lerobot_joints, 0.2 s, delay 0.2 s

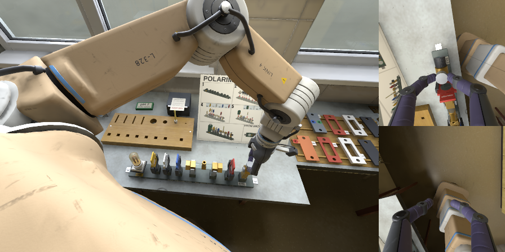R joints 117 55 -120 136 -74 5 -32, 276 -331 212, -1 0 -100, -95 -32 1, 35, tips 0 -26 146, 0 25 147. L joints 104 -9 -131 79 -50 21 -154, 400 60 139, 0 1 -100, -90 -43 0, 17, tips 0 17 145, 0 -17 146. Torso joints 586. Base. Head 41 50. Camera 74 48 651, 48 42 -77, 66 -75 0
{"right_j1.pos": 116.9, "right_j2.pos": 55.2, "right_j3.pos": -119.7, "right_j4.pos": 135.5, "right_j5.pos": -74.5, "right_j6.pos": 5.5, "right_j7.pos": -31.5, "right_grip.pos": 27, "right_thumb_x.pos": 0.0, "right_thumb_y.pos": -25.8, "right_thumb_z.pos": 146.0, "right_index_x.pos": 0.0, "right_index_y.pos": 25.4, "right_index_z.pos": 146.7, "left_j1.pos": 104.4, "left_j2.pos": -9.1, "left_j3.pos": -130.7, "left_j4.pos": 79.0, "left_j5.pos": -49.8, "left_j6.pos": 21.3, "left_j7.pos": -153.7, "left_grip.pos": 14, "left_thumb_x.pos": 0.0, "left_thumb_y.pos": 17.1, "left_thumb_z.pos": 145.2, "left_index_x.pos": 0.0, "left_index_y.pos": -16.9, "left_index_z.pos": 145.9, "t1.pos": 585.9, "forward.pos": 0.0, "left.pos": 0.0, "turn_left.pos": 0.0, "pan.pos": 41.3, "tilt.pos": 50.3}

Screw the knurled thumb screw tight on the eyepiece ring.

{"right_j1.pos": 116.9, "right_j2.pos": 55.2, "right_j3.pos": -119.7, "right_j4.pos": 135.6, "right_j5.pos": -74.5, "right_j6.pos": 5.5, "right_j7.pos": -31.4, "right_grip.pos": 28, "right_thumb_x.pos": 0.0, "right_thumb_y.pos": -25.9, "right_thumb_z.pos": 146.0, "right_index_x.pos": 0.0, "right_index_y.pos": 25.7, "right_index_z.pos": 146.8, "left_j1.pos": 104.7, "left_j2.pos": -9.0, "left_j3.pos": -130.7, "left_j4.pos": 79.2, "left_j5.pos": -49.9, "left_j6.pos": 21.4, "left_j7.pos": -153.8, "left_grip.pos": 3, "left_thumb_x.pos": 0.0, "left_thumb_y.pos": 14.2, "left_thumb_z.pos": 144.2, "left_index_x.pos": 0.0, "left_index_y.pos": -12.4, "left_index_z.pos": 144.5, "t1.pos": 585.7, "forward.pos": 0.0, "left.pos": -0.2, "turn_left.pos": 0.0, "pan.pos": 41.2, "tilt.pos": 50.4}
